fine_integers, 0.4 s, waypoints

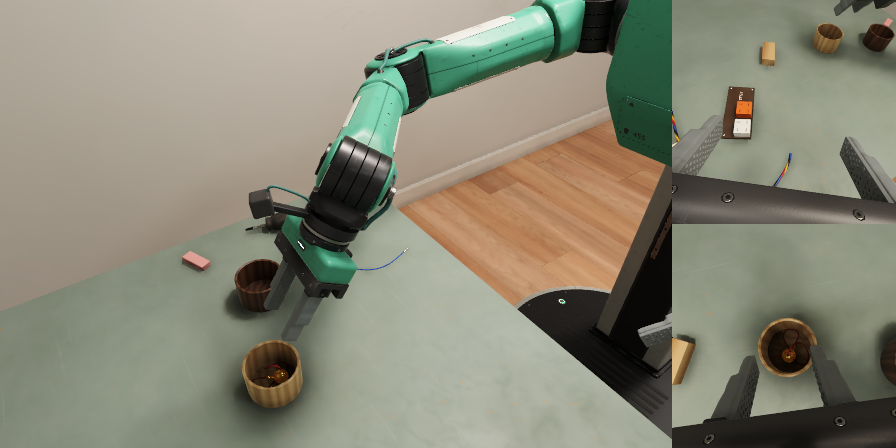R 837 -121 133, 54 -5 -84, -11 -99 0, 49. L 607 231 203, 63 -51 -59, -63 -77 -1, 110. Camera 995 279 618, -41 -66 -63, -83 56 -5
83654,-12096,13298,29852,-1612,8788,4876,60663,23085,20260,24139,-8718,12296,11000

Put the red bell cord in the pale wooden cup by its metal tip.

80920,-11758,16337,29871,-1608,8711,4878,60680,23081,20250,24149,-8726,12305,11000
